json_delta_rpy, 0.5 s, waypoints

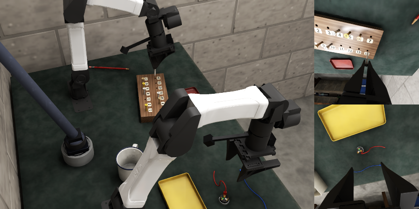R 398 -296 917, -6 -1 -100, 9 100 -2, 75. L 356 255 895, 22 -7 -97, 25 97 -1, 10. Camera -10 -806 1742, 24 69 -68, 94 -34 0

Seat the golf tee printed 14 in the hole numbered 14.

{"right": {"position": {"x": 0.0, "y": 0.1, "z": 0.0}}, "left": {"position": {"x": 2.1, "y": -0.6, "z": -2.9}, "rotation": {"roll": -0.2, "pitch": -0.2, "yaw": 0.0}, "grip": 0.08}}
